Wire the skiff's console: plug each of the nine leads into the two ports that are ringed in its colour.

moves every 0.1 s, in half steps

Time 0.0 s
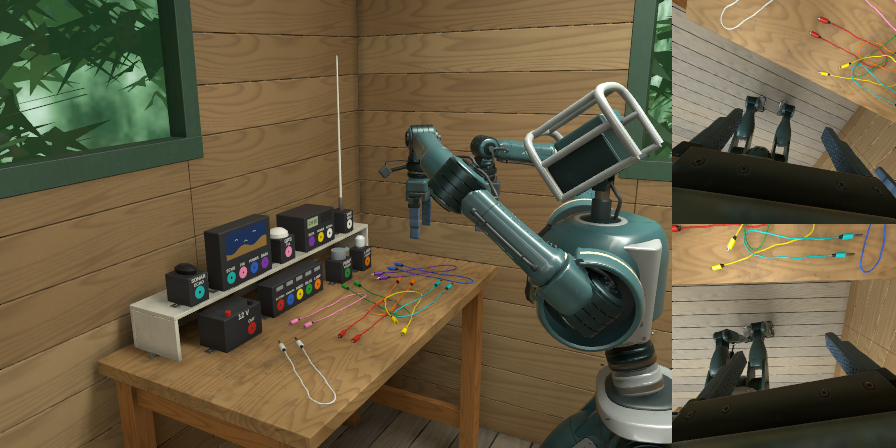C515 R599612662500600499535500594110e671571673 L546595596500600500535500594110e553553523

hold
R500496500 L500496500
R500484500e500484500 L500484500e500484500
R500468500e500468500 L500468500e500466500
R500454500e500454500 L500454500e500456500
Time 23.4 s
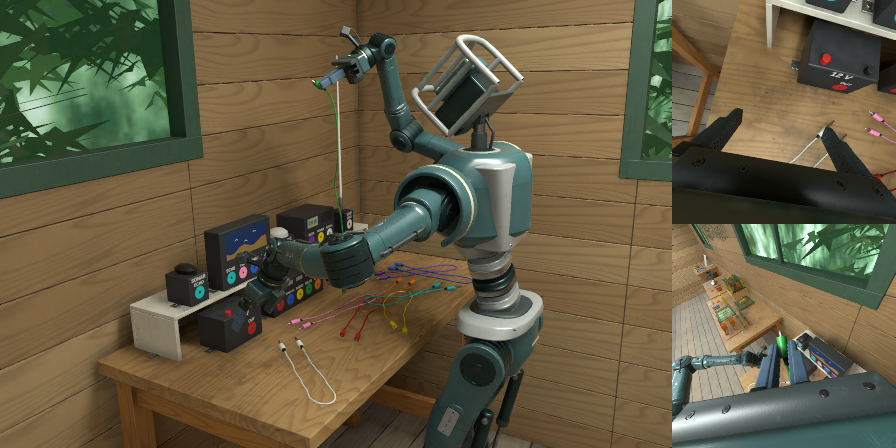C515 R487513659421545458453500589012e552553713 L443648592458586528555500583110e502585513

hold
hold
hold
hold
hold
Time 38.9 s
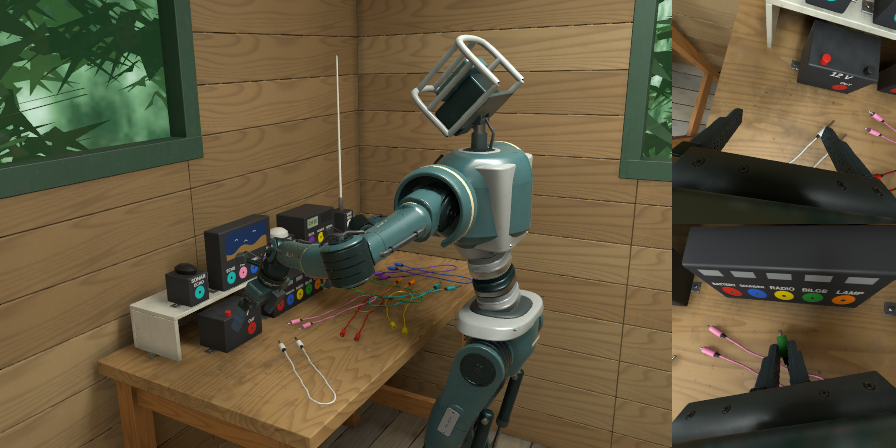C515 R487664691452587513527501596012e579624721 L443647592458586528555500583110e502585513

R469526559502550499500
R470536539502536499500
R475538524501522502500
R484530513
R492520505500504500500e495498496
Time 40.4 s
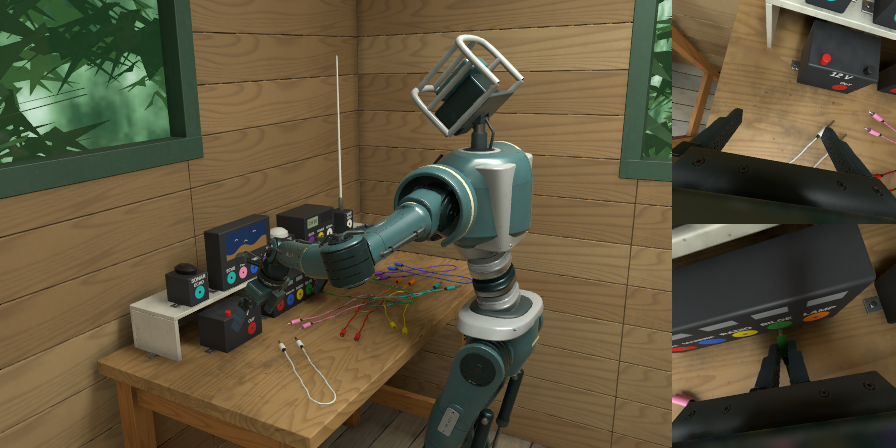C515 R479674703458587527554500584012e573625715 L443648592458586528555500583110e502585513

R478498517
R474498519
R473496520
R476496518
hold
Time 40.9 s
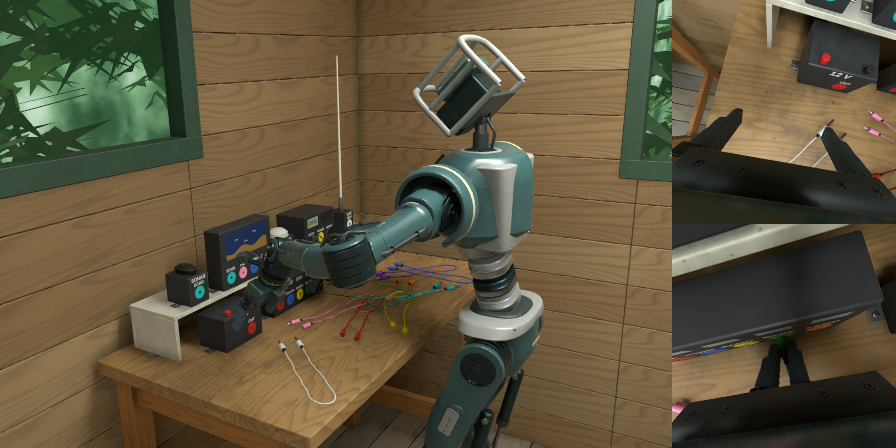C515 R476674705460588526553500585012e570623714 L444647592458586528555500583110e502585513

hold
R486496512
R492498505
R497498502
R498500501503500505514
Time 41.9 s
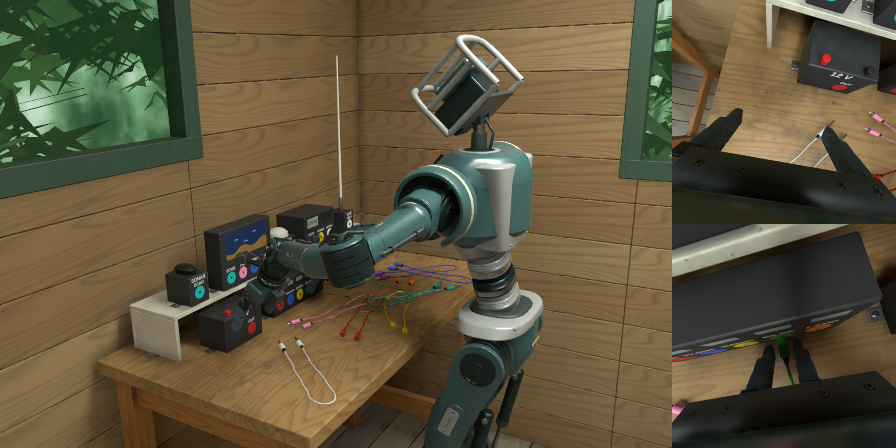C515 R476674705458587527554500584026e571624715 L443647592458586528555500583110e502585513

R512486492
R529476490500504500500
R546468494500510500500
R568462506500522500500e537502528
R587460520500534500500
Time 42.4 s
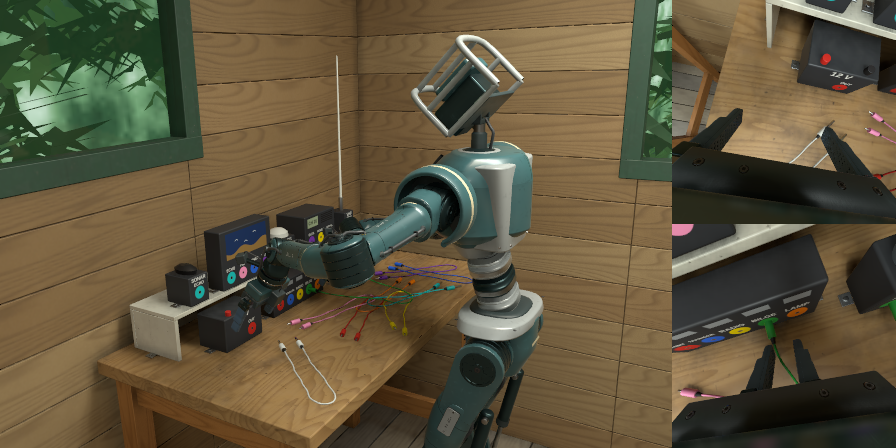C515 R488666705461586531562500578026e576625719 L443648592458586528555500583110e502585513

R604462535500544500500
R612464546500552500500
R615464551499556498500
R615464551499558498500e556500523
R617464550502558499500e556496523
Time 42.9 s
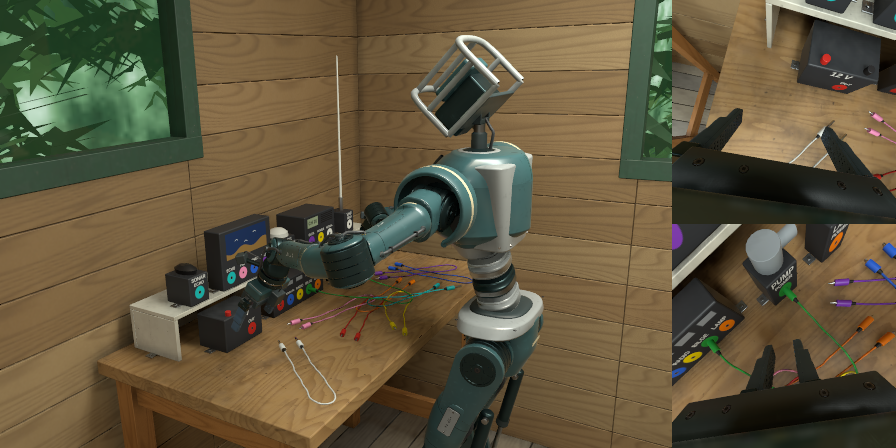C515 R516656717479587545591501541026e592626725 L443648592458586528555500583110e502585513

R618466549502558499500e558488527
R616466549500558500500e555442555
R616466549499558498500e553398578
R614472547499558498500e552390569
R606486541499558498500e556418545
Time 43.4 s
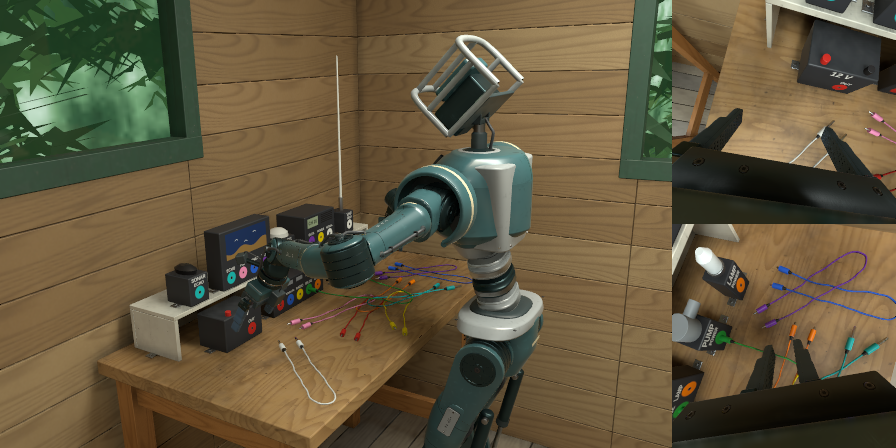C515 R546648729503587550600501492026e607610739 L443648592458586528555500583110e502585513

R583516532499558498500e539456520
R559548521499558498500e520484506
R533574510499552498500e501512494
R516580502500546500500e490530488
R506564498500532500500
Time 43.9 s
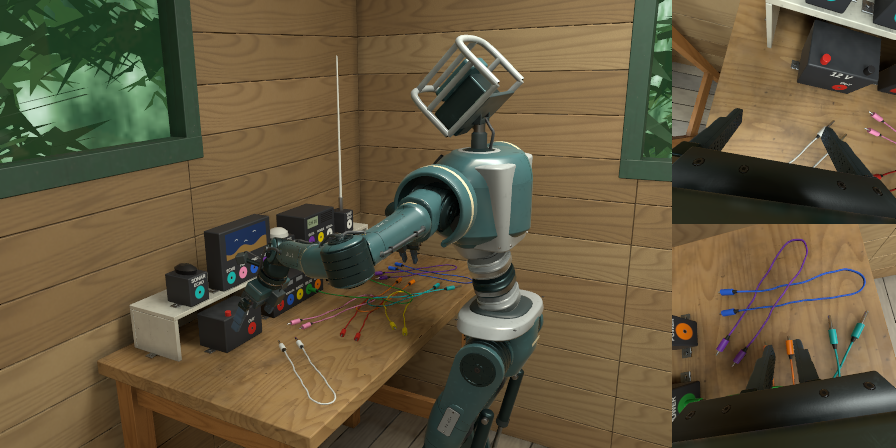C515 R557663732526587543586500448026e612607741 L443648592458586528555500583110e502585513

R503542498500520500500
R500520500
hold
R500500500500500500500
hold
R498502501
R487506506500496500500
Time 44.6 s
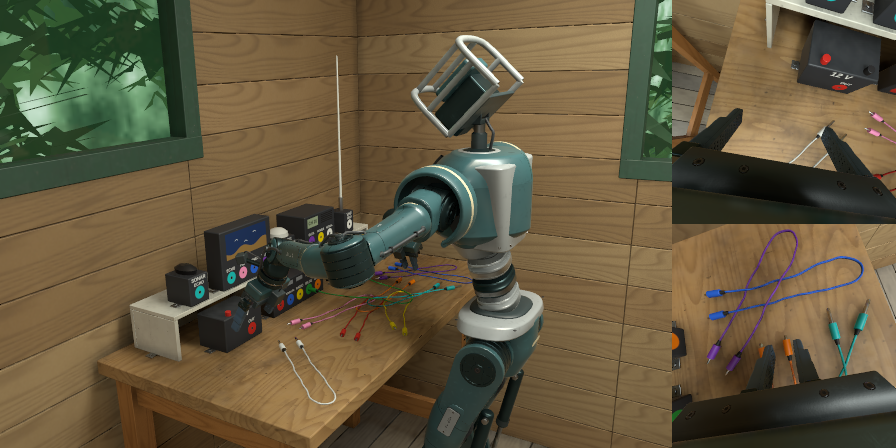C515 R557667732528587541582500443026e611610740 L443647592458586528555500583110e502585513

R475514514500494500500
R461528521500490500500
R453542526500488500500
R463550520
R479550511500496500500
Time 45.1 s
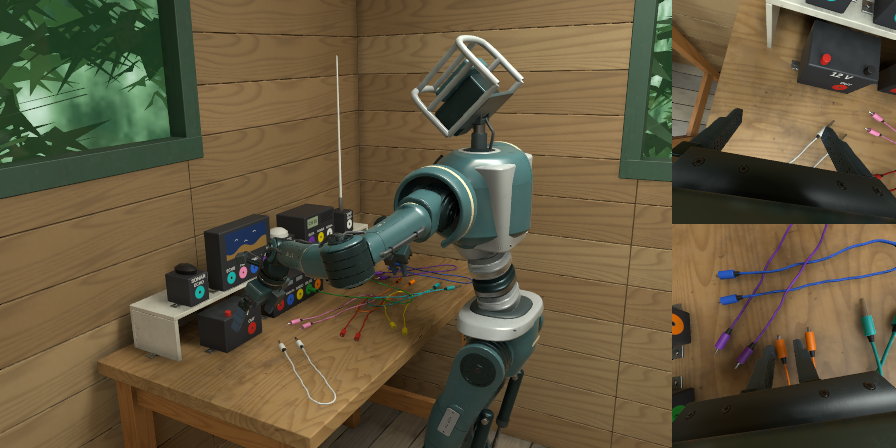C515 R548675737526586543586500449026e604613738 L443648592458586528555500583110e502585513

R495540503
R498524501501498502473
R500512500
hold
R497506502498500501500
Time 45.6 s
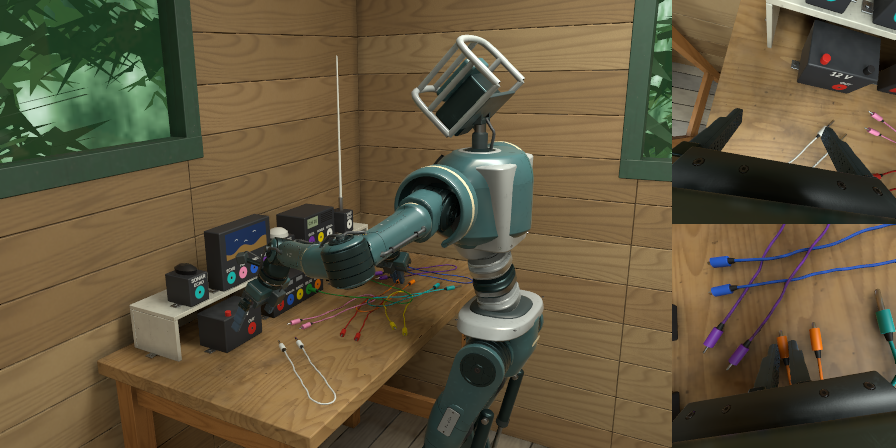C515 R548680737525586544587500451013e604615736 L443647592458586528555500583110e502585513

hold
hold
R498504501
R498496501
R498484501e503486508
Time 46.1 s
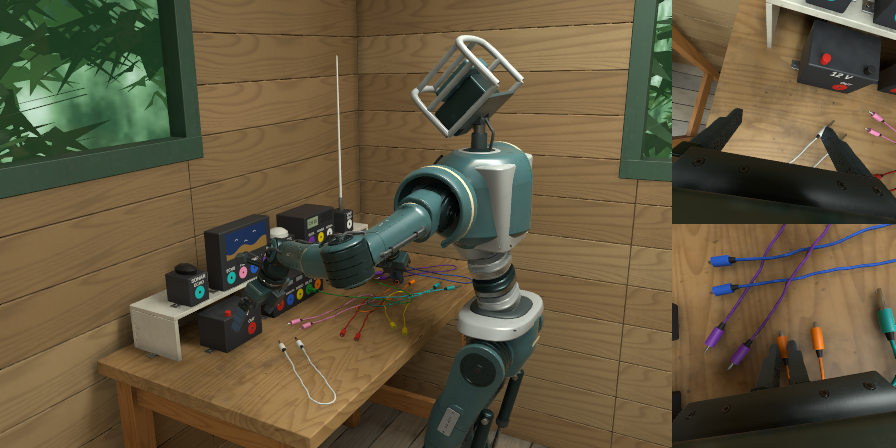C515 R547680738525587543587500451012e604615736 L443648592458586528555500583110e502585513

R498458501498496501500
R497436499500490500500
R493414497498476501500
R488400496498462501500
R484390494496448501500
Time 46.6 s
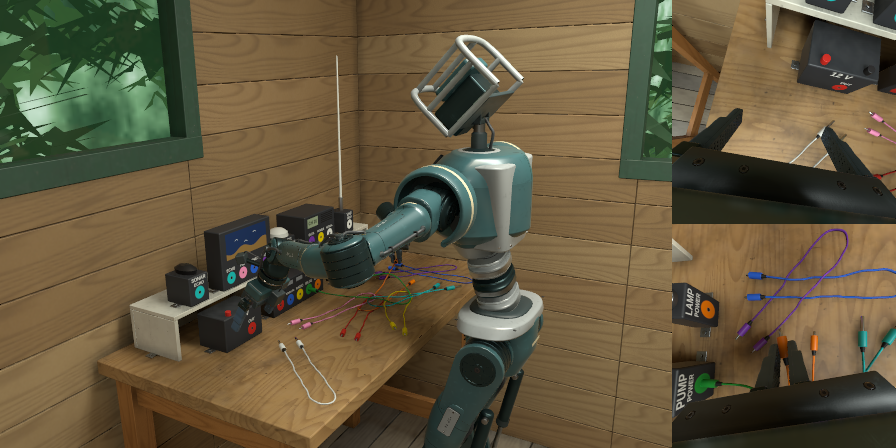C515 R545660737514587546595500470012e607607741 L443648592458586528555500583110e502585513

R482388490496438501500e523440523
R481386489496434501500e524436522
R481384489494432499500
R478386488494432499500
R480386487496432498500
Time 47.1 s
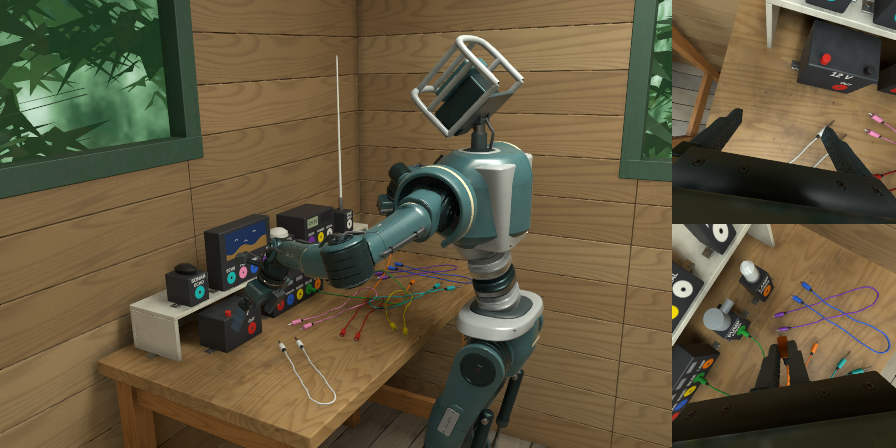C515 R540630734486590542595500530012e613592746 L443648592458586528555500583110e502585513

R481386486496432498500
R480386484495432496500
R477382479499434498500
R472378473501438502500e481454503
R468372461507442507500e469452504
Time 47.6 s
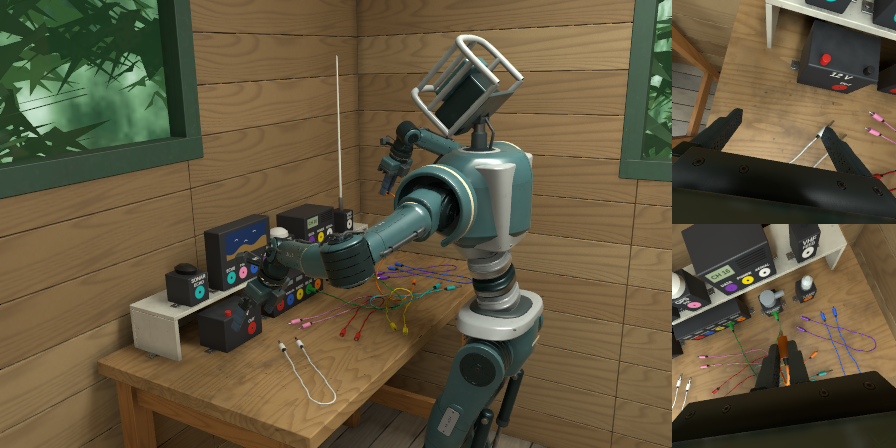C515 R534598728466590527563500578012e614581747 L443647592458586528555500583110e502585513

R461368451509444513500e462444501 Le500502500
R458364444509446518500e460440497
R455358439509448521500e450438492
R454358437508450523500
R453358435506448524500
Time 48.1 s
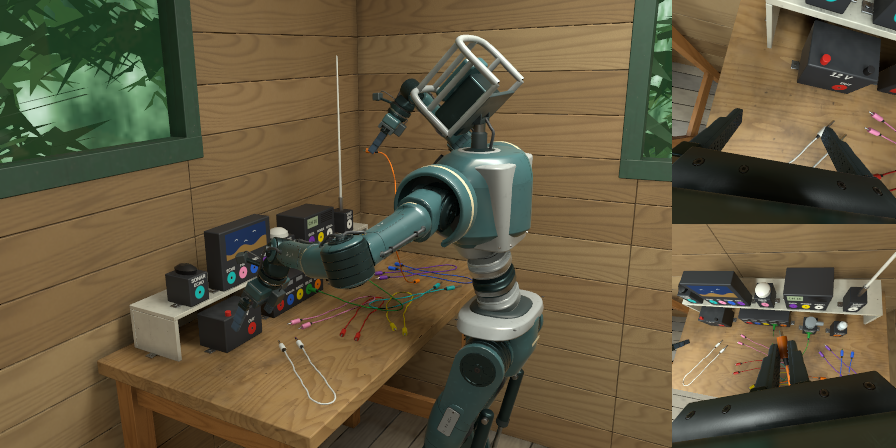C515 R523562713441580512520500598012e601566746 L443647592458586528555500583110e502585513

R455358434502448525500
R456358433500450526500
R455362431499452524500
R453374428497456521500
R446396421497466517500
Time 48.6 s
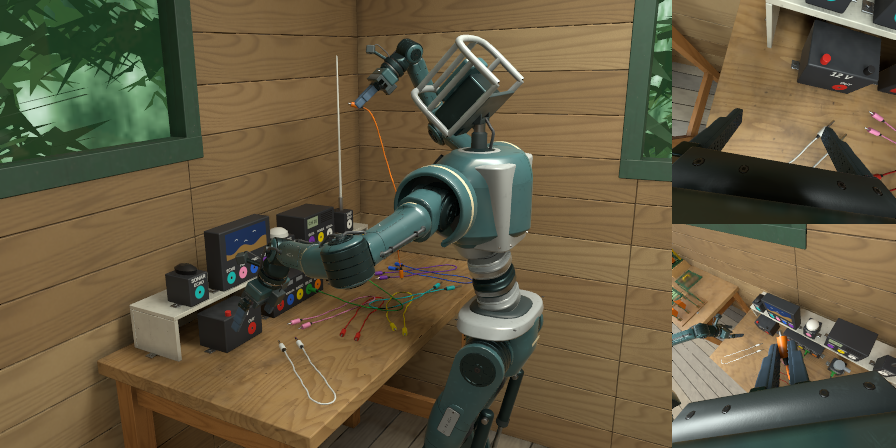C515 R511526695428567482477500597012e584552738 L443648592458586528555500583110e502585513

R437422415498478511500e438444445
R427450407499490506500
R422470403500498500500
R426482410
R437486422500502500500
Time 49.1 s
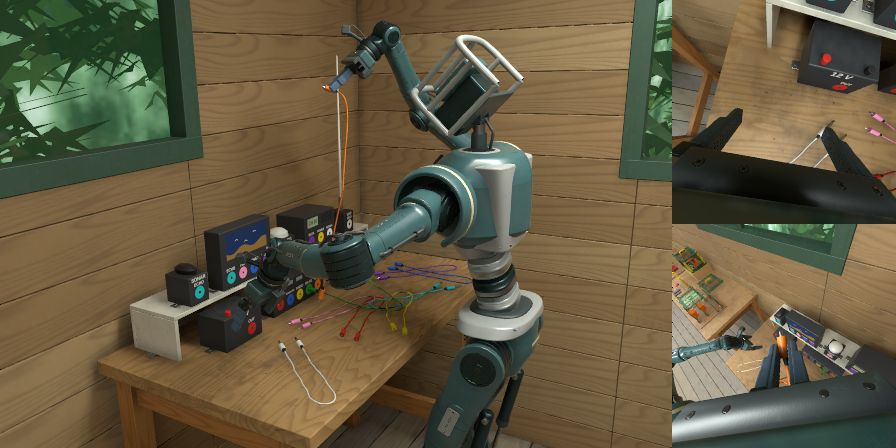C515 R493516671428565477470500595012e567538721 L443648592458586528555500583110e502585513

R457490445500502500500
R473494465
R488498486500502500500
R496500498
hold
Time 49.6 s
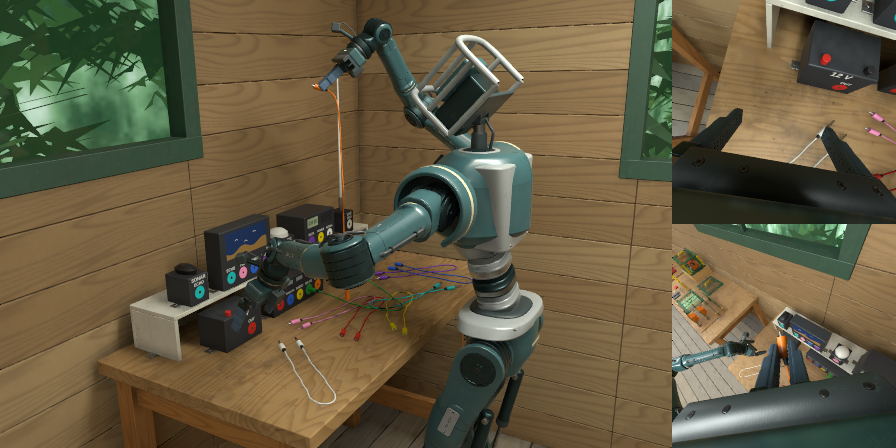C515 R488515664427565479471500596012e562535713 L443647592458586528555500583110e502585513

hold
R500500500
hold
hold
hold
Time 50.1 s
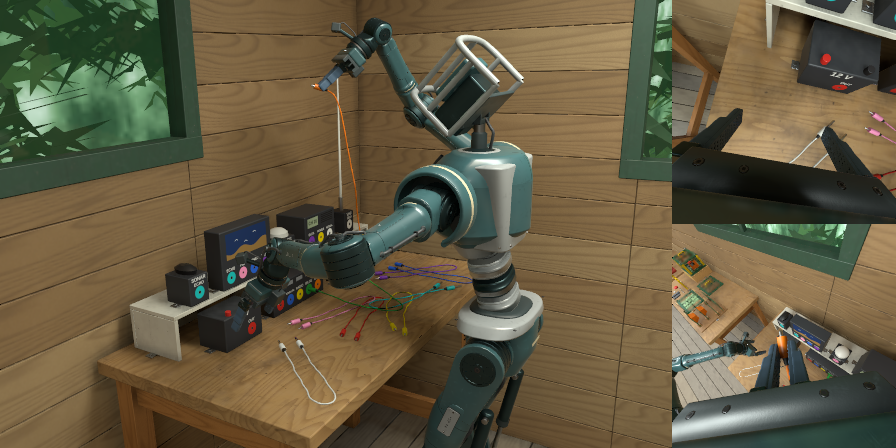C515 R488515664427565479471500596012e562535713 L443648592458586528555500583110e502585513

hold
hold
hold
hold
hold
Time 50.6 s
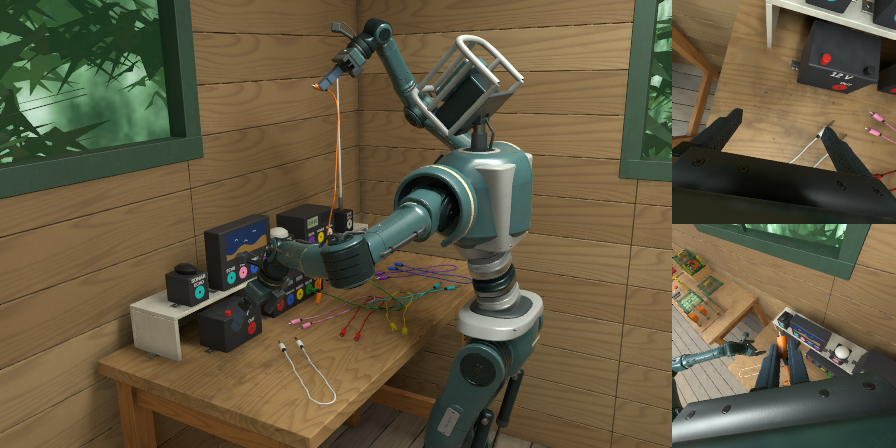C515 R488515664427565479471500596012e562535713 L443648592458586528555500583110e502585513

hold
hold
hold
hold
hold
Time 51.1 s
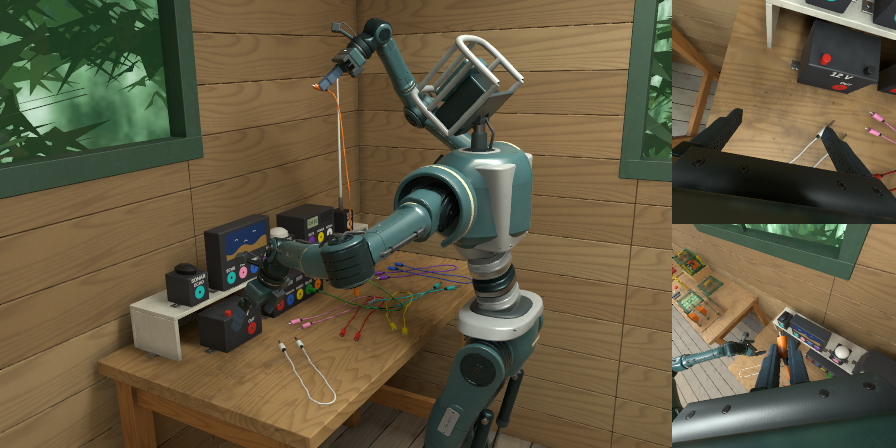C515 R488515664427565479471500596012e562535713 L443648592458586528555500583110e502585513

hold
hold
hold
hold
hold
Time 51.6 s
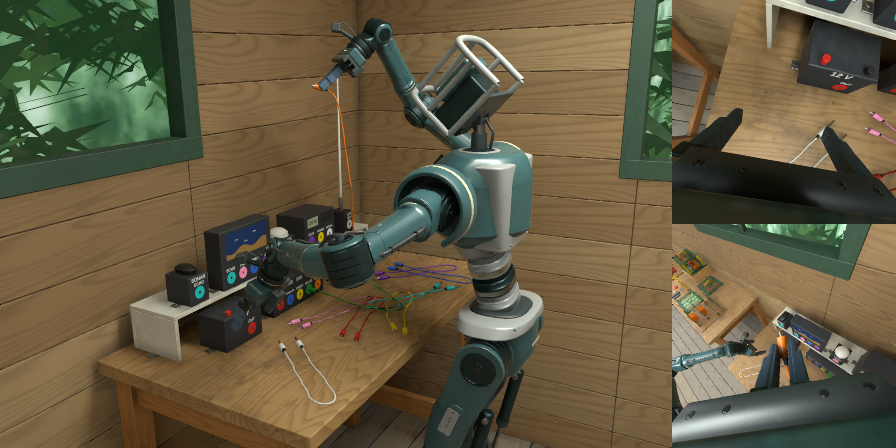C515 R488515664427565479471500596012e562535713 L443648592458586528555500583110e502585513

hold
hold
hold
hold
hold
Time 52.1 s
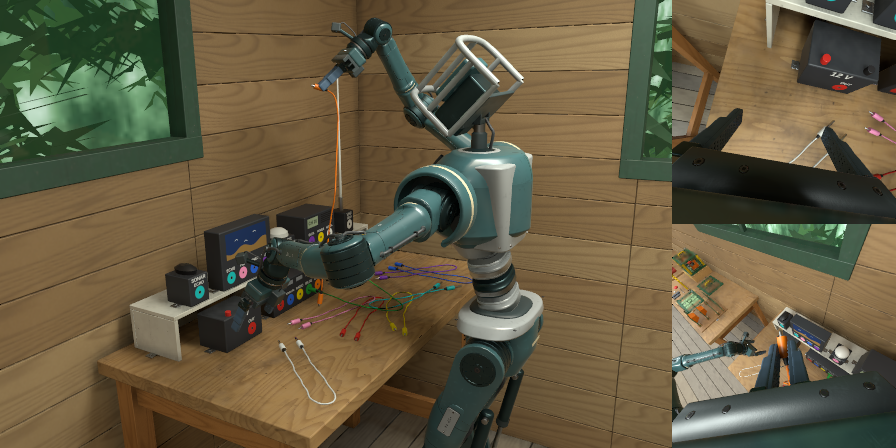C515 R488515664427565479471500596012e562535713 L443648592458586528555500583110e502585513

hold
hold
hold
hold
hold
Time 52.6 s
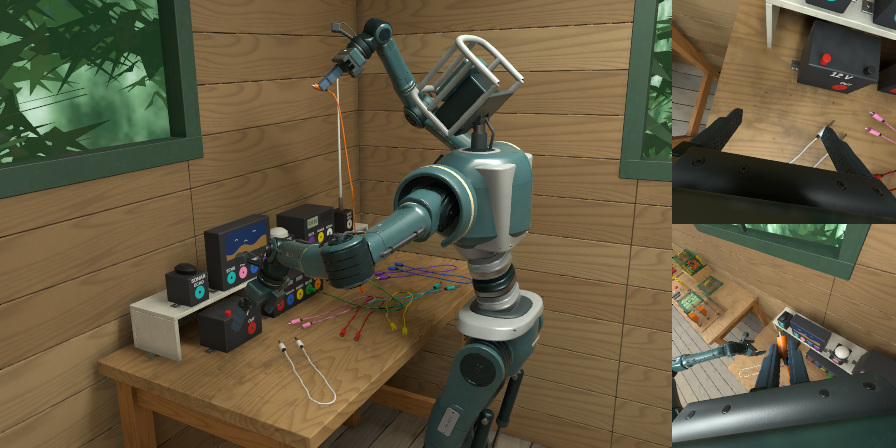C515 R488515664427565479471500596012e562535713 L443648592458586528555500583110e502585513

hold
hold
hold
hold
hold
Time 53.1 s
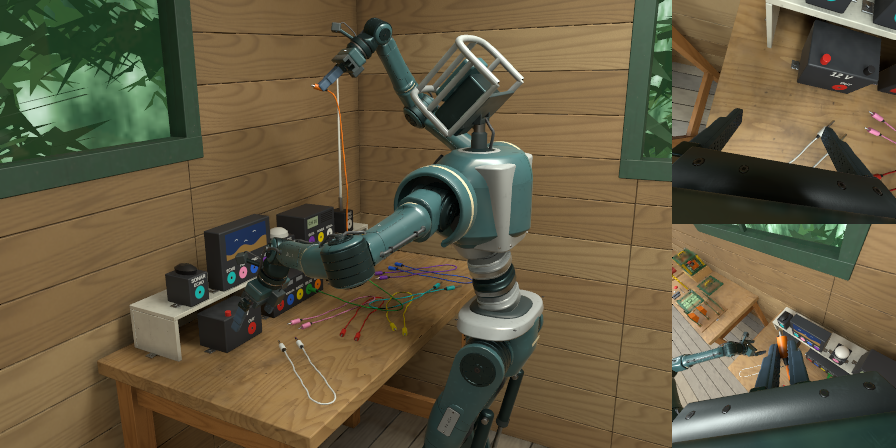C515 R488515664427565479471500596012e562535713 L443648592458586528555500583110e502585513

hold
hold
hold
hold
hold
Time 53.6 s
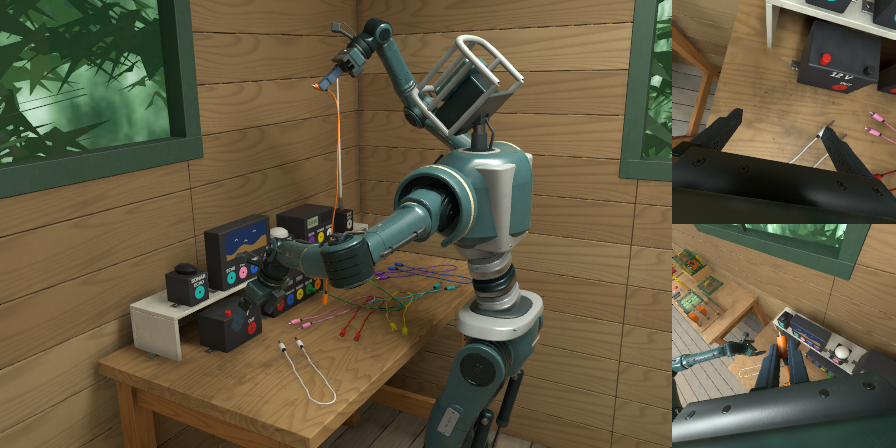C515 R488515664427565479471500596012e562535713 L443648592458586528555500583110e502585513

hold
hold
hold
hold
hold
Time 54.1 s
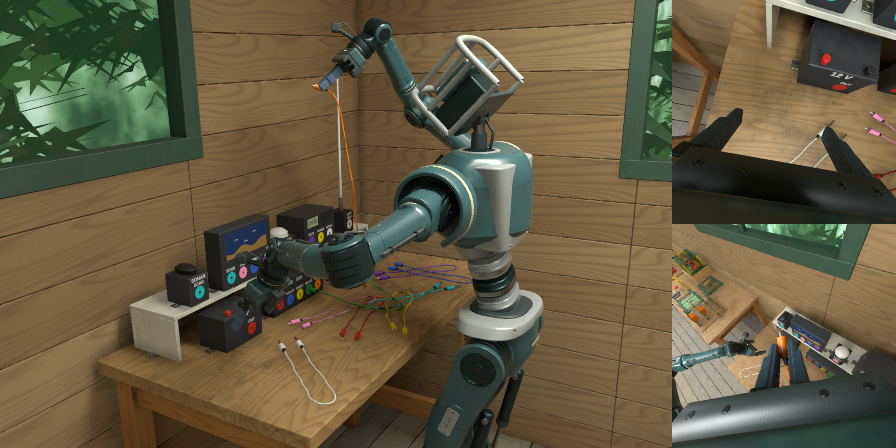C515 R488515664427565479471500596012e562535713 L443648592458586528555500583110e502585513

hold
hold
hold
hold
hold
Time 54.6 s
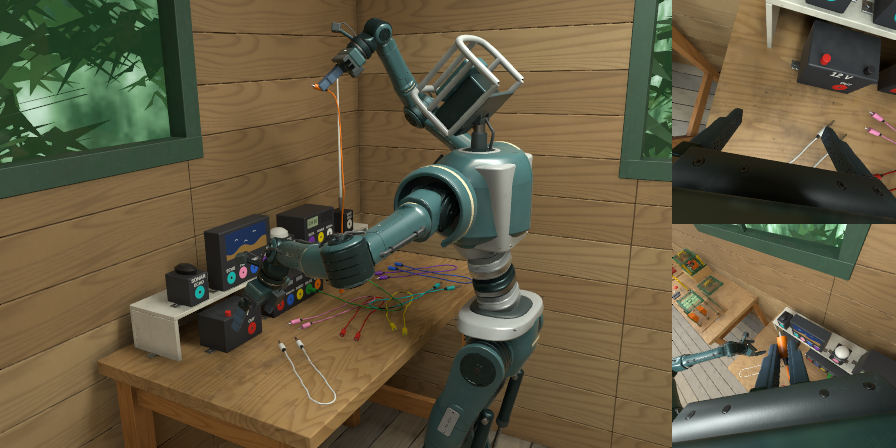C515 R488515664427565479471500596012e562535713 L443648592458586528555500583110e502585513

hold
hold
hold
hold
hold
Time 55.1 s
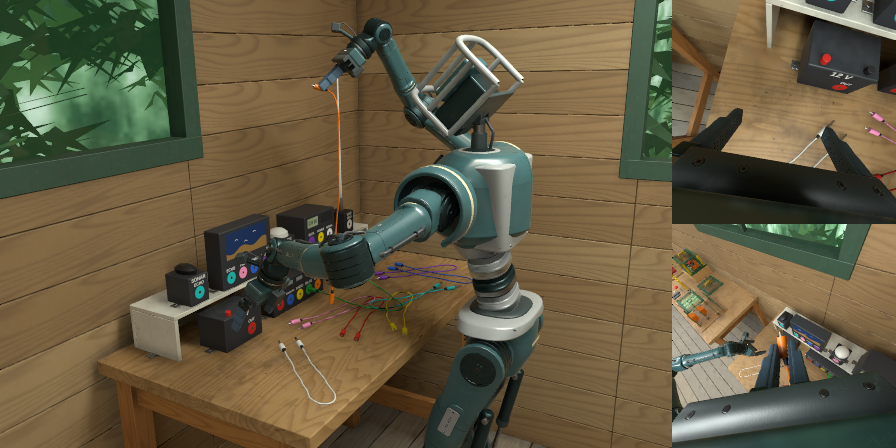C515 R488515664427565479471500596012e562535713 L443648592458586528555500583110e502585513

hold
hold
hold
R502516503499502498500
R507536507501504497500
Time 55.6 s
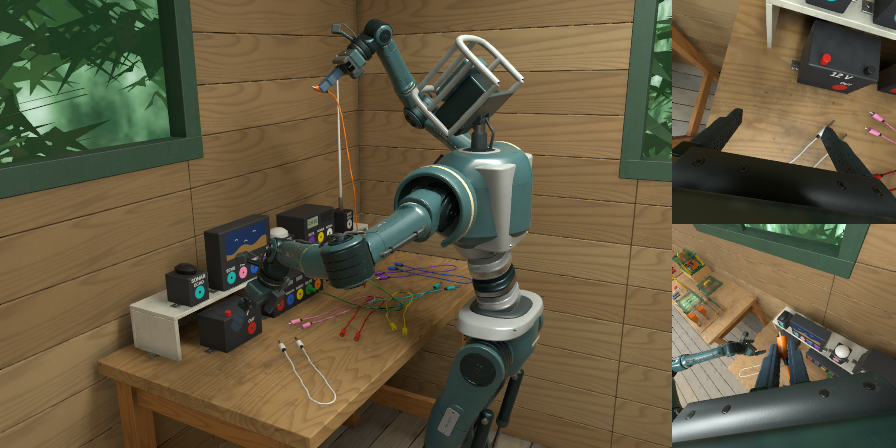C515 R488517664428566479472500596012e562536713 L443648592458586528555500583110e502585513

R513570516501508494500
R519598521502512492500e516546550
R526622529502514489500
R535636535503514486500
R543640541503512486500
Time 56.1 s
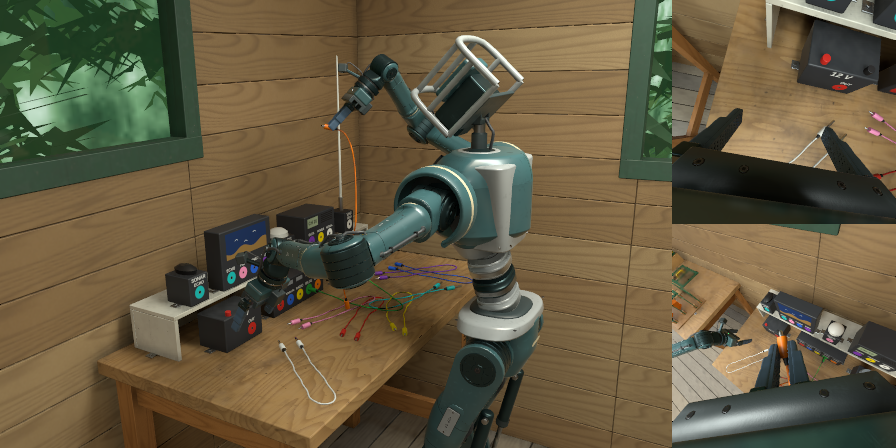C515 R495546671431572488483500599012e566549726 L443648592458586528555500583110e502585513

R550640544502512484500
R556638545502510484500e552570554
R558636545502510484500e562566550
R558630553502510484500
R555624562501512487500
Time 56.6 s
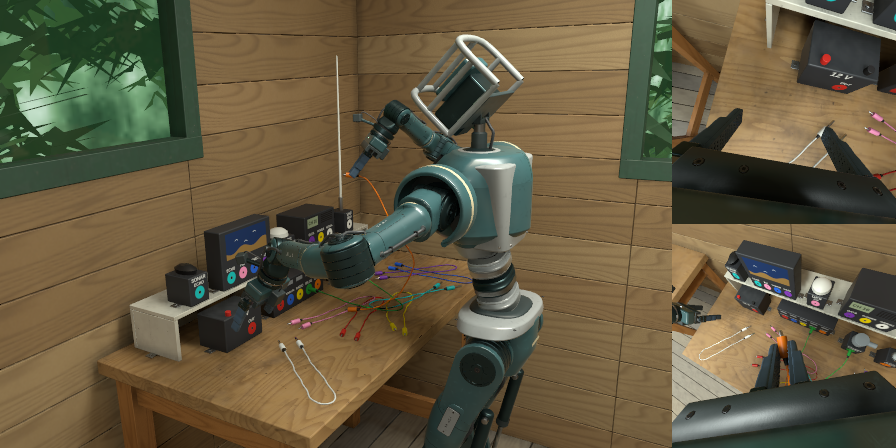C515 R509581684440580495493500600012e581568740 L443647592458586528555500583110e502585513

R552618576501516490500
R553610588502520492500
R552602598500522493500
R550600606499524496500
R550598609499526496500
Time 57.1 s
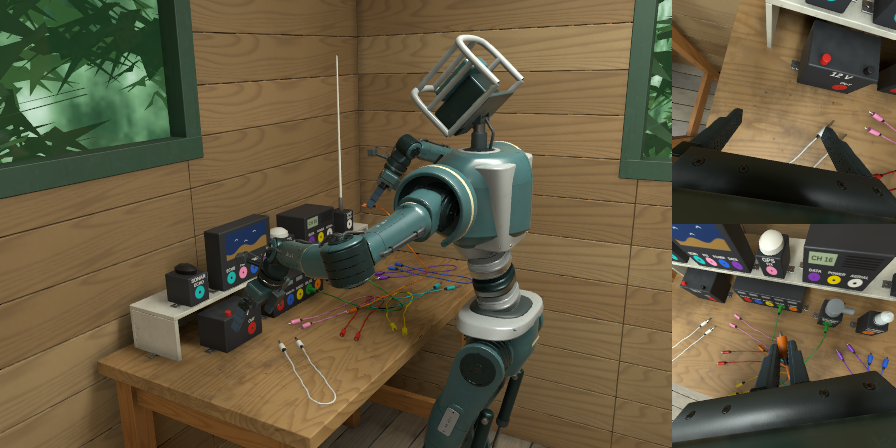C515 R522609709445583506512500599012e609583747 L443648592458586528555500583110e502585513

R550596609499526496500
R550596609499526496500
R550596609501526497500
R551598607501524497500
R548596607499524496500
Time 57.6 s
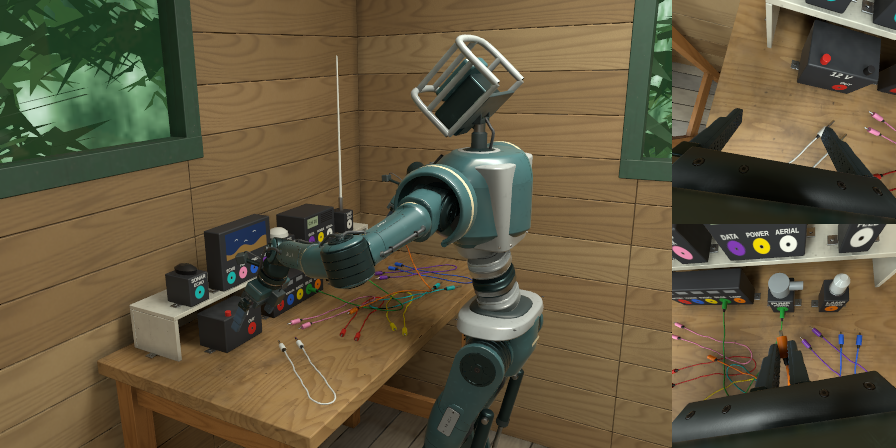C515 R536635737450585517533500594012e635585743 L443647592458586528555500583110e502585513

R545596605499524496500
R535596601501524497500
R513594589499522498500
R487588578499518498500e461532509
R463584560499514498500e441540512
